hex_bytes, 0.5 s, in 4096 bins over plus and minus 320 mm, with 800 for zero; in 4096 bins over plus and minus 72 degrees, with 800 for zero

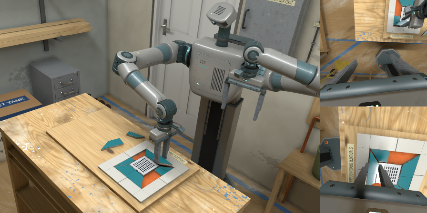R 76 919 1129, 0 100 0, -72 0 -69, 37. L 378 646 1128, 0 100 0, -83 0 55, 128. Camera 974, 4 50 87, 100 -8 0

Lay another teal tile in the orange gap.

8057FC8068007FF7F7C178008037FF800800800000
